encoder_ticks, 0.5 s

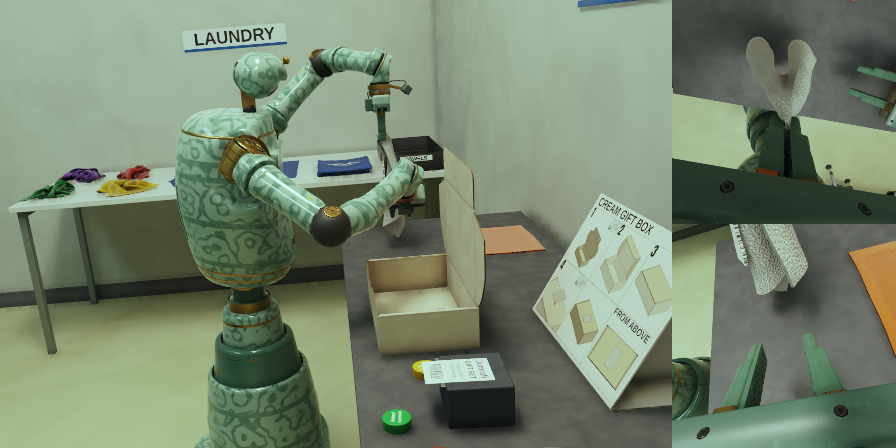R joints 61 45 -55 106 122 -77 -20, 465 -86 152, 0 76 -65, 100 -1 -1, 36. L joints 142 23 -114 94 163 -98 90, 440 80 344, -1 -7 -100, -1 -100 7, 3. Torso joints 337. Base. Camera 269 -1857 638, 1 96 -27, 100 -3 -8
2744,2562,1419,3256,3435,1175,1817,36,3665,2304,747,3123,3904,937,3066,3,337,0,0,2048

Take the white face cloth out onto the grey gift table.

2741,2553,1410,3282,3367,1217,1880,36,3666,2304,747,3123,3904,938,3067,0,337,0,0,2048
